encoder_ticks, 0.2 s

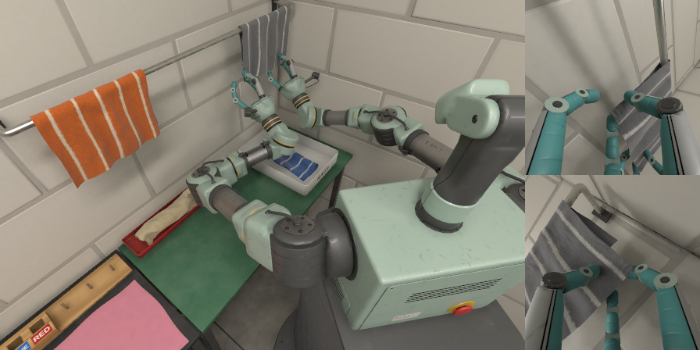R joints 87 -8 -120 40 -33 -68 -1, 785 114 1178, 74 37 56, 50 25 -83, 39, tips 0 -29 147, 23 13 147, -23 13 147. L joints 67 34 -77 104 -15 -116 -59, 646 253 1195, 71 43 56, -48 -29 83, 38, tips 0 27 147, 25 -14 146, -22 -13 147. Torso joints 350. Base. Camera -196 307 1625, 69 -9 -72, -15 -99 -3
3035,1957,682,2498,1675,1277,2037,39,0,-29,147,23,13,147,-23,13,147,2812,2432,1172,3226,1881,731,1374,38,0,27,147,25,-14,146,-22,-13,147,350,0,0,2048

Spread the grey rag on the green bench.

3039,1964,680,2502,1668,1279,2046,28,0,-23,147,18,10,147,-18,10,147,2816,2425,1173,3222,1883,731,1370,30,0,22,147,21,-12,146,-17,-10,147,350,0,0,2048
